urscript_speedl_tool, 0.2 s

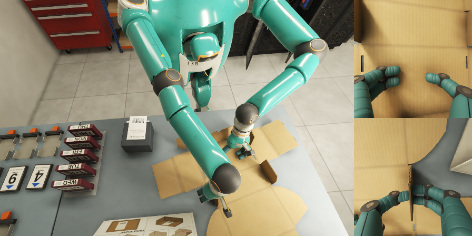R 108 678 100, 0 100 0, -94 1 -33, 0, tips 0 -11 129, 12 5 129, -12 5 130. L 208 707 237, -4 94 -33, -95 -14 -27, 45, tips 0 32 130, 12 -30 131, -12 -31 130. Base. Camera 717, -3 85 53, 100 3 0

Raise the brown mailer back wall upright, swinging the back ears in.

speedl(in_tool([-0.030, -0.001, -0.021, -0.01, 0.14, 0.04]), a=5) # right
rq_move(255) # right
set_thumb([0.000, 0.000, 0.000]) # right
set_index([0.000, 0.000, 0.000]) # right
set_middle([0.000, 0.000, 0.000]) # right
speedl(in_tool([0.000, 0.000, 0.000, 0.00, 0.00, 0.00]), a=5) # left
rq_move(150) # left
set_thumb([0.000, 0.000, 0.000]) # left
set_index([0.000, 0.000, 0.000]) # left
set_middle([0.000, 0.000, 0.000]) # left
set_base([0.000, 0.000, 0.00])
